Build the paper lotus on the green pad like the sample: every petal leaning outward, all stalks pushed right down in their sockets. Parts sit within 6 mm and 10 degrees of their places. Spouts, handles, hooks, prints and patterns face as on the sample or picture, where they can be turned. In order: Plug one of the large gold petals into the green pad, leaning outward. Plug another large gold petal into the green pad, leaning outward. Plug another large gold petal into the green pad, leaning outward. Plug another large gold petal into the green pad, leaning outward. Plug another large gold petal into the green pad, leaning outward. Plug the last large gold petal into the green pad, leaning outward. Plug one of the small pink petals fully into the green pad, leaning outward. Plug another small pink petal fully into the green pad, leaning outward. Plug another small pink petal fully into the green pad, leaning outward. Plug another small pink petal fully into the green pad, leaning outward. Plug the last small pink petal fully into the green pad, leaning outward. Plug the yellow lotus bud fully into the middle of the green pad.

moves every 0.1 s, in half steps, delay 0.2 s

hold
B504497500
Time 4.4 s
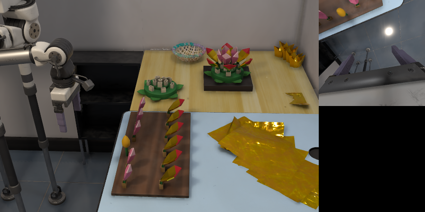C533 R427687519500600500481500402110e340641539

B514490500
B524482500
B528479500
B521484500
hold
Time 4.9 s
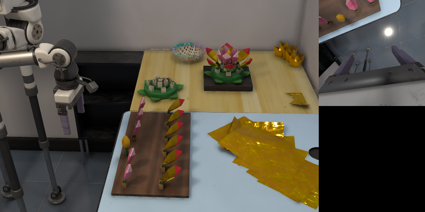C533 R432687513500600500481500402110e344641535

hold
hold
hold
hold
hold
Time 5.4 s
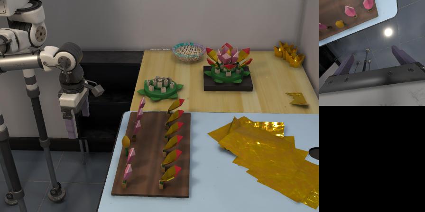C533 R435687510500600500481500402110e348641530

hold
R510502497500500500460
R522506494500500500460
R545510491501498502460
R566514486501496502460
